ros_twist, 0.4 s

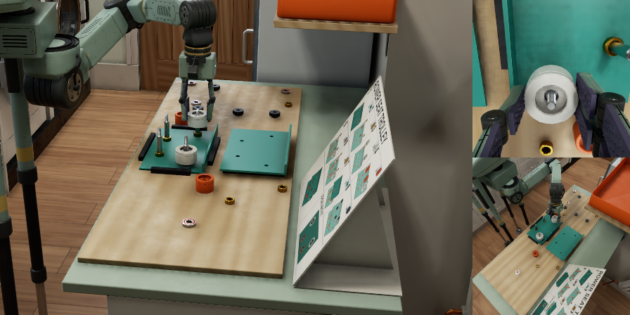R 568 27 82, 0 0 -100, -99 12 0, 45. Base. Camera 617 -1783 796, 2 91 -42, 100 -2 2

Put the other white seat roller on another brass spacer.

twist: {linear: {x: 0.002, y: 0.001, z: -0.045}, angular: {x: 0.00, y: 0.00, z: 0.00}}
gripper: {position: 0.036}
cmd_vel: {linear: {x: 0.000, y: 0.000}, angular: {z: 0.000}}
